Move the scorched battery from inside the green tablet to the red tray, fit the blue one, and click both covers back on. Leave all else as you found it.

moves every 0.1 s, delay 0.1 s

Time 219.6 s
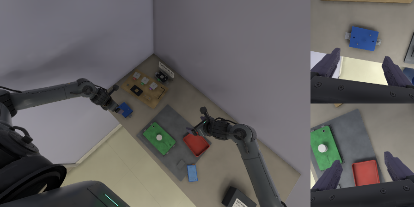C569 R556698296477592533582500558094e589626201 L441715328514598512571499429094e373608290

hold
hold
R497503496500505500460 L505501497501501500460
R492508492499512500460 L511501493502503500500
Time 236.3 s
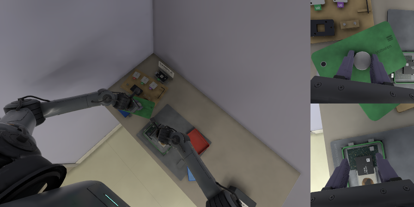C569 R498730294470591529570500572059e557640212 L475718332532591525560501420037e386624289

R500500500
R500501500
R500505500
R500511500501500500500
R499518500501500499500
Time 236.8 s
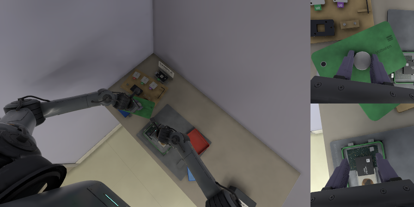C569 R498732294470591530570500572059e556640212 L475718332532591525560501420037e386624289

R499523500e490498510
R500521501e491497511
R501516502e493497509
R500512500e495497507
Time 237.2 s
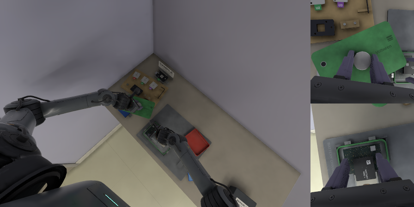C569 R497741294471591530570499572059e552639217 L475718332532591525561501420037e386624289

R500507500e497497505
R500507500501501499476e497499502
hold
hold
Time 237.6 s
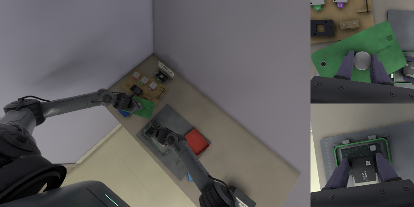C569 R497742294470591530570499572059e552638218 L476718332532591525560501420037e386624289

hold
hold
hold
hold
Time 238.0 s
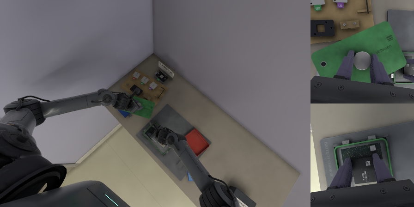C569 R497742294470591530570499572046e552638218 L476718332532591525560501420037e386624289

hold
hold
hold
R500507499502500498500
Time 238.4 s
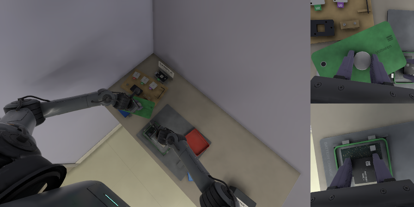C569 R497742294470591530570499572046e552638218 L476718332532591525560501420037e386624289

R500506499503500497500
R500506499504501497500
R500506499503501497500
R499506500503501497500
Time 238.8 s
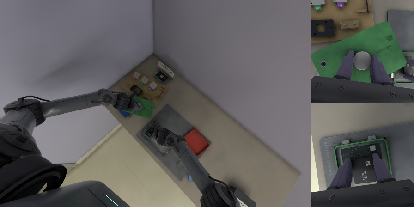C569 R498742294472590533570495572046e553639217 L476718332532591525560501420037e386624289

R499505500
R498502500501500499500
R498499501499500501500
R498497502497500503500
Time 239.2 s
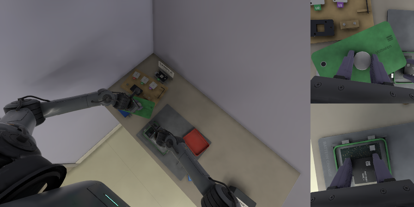C569 R497741294474591533569494572046e553639217 L475718332532591525561501420037e386624289

R499496501496500504500
R500497500497500503500
hold
R500500500
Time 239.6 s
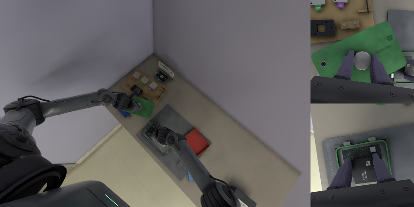C569 R497740294470591530570500572046e553638218 L475718332532591525560501420037e386624289

hold
R501499501
R501494500
R503489500
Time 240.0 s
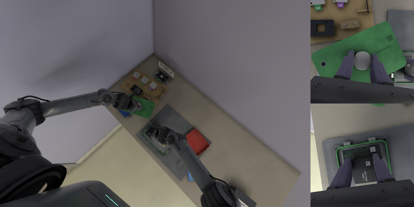C569 R497739295470591530570500572046e554638218 L475718332532591525560501420037e386624289

R515486504
R529487508
R541492511
R546498513
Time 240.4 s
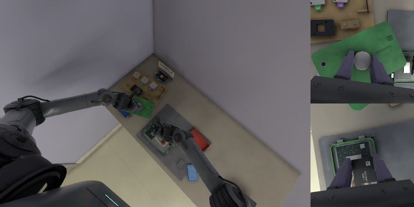C569 R509734298470591530570500572046e562635218 L475718332532591525560501420037e386624289

R548500513
R547502512
R538508510501500500500
R526514507
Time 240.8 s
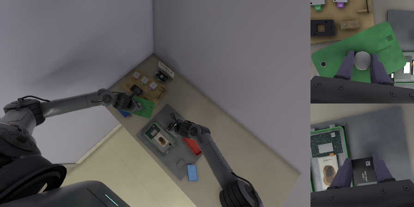C569 R529735303470590530570500572046e566631221 L476718332532591525560501420037e386624289

R511518503
R503518501500500499500
R500514500
R500509500
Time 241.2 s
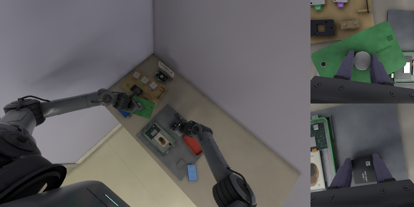C569 R532743304470591530570499572046e560631226 L475718332532591525561501420037e386624289

R500504500
hold
hold
R500503500501500500510
hold
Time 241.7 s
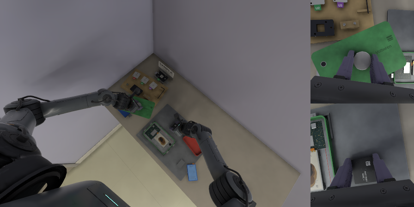C569 R532743304470591530570500572046e558631227 L475718332532591525560501420037e386624289

hold
hold
R497502497
R497496498
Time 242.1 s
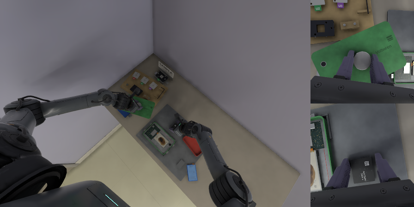C569 R532743304470590530570499572056e559631227 L476718332532591525560501420037e386624289

R497489497500500500512
R493478494
R485472486
R473481474499500500500
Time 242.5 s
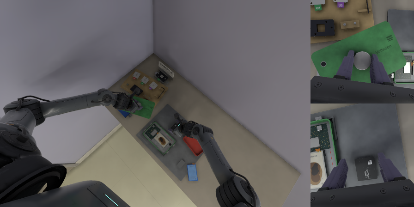C569 R530736302470590530570499572068e569631219 L476718332532591525560501420037e386624289

R464492466
R462497466499500500500
R467498469e499511478
R477499478
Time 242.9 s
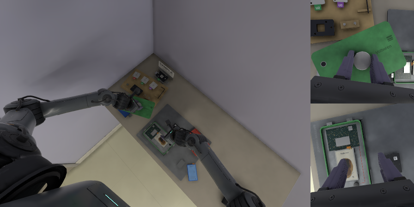C569 R515732288470591529570500572068e571636208 L475718332532591525560501420037e386624289

R486500486
R493500495
hold
hold
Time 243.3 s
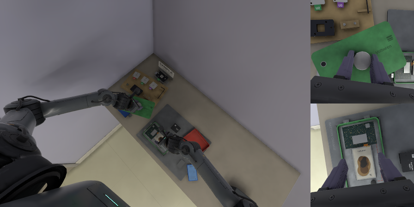C569 R509732283470591529570500572068e571637206 L475718332532591525560501420037e386624289

hold
R501504500
R501510500500500499500
R500517499501500499500
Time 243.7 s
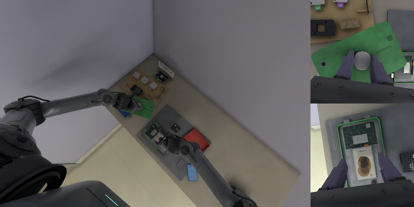C569 R509733283470591529570500572068e570638206 L475718332532591525560501420037e386624289

R500521500
R501519499
R500514500
R500510500
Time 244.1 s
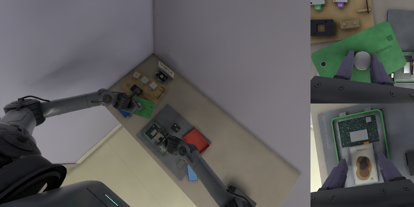C569 R509741283471591530570499572068e566639208 L475718332532591525561501420037e386624289

R499507500500500499500
R500507499500501499474
R500507499501501499500
hold
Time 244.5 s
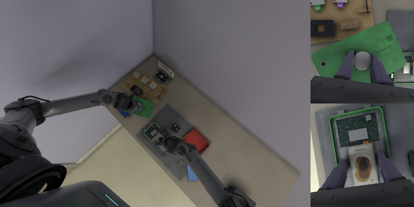C569 R509742283470591529570500572068e566639208 L475719332532591525560501420037e386624289

hold
hold
L500499500
hold
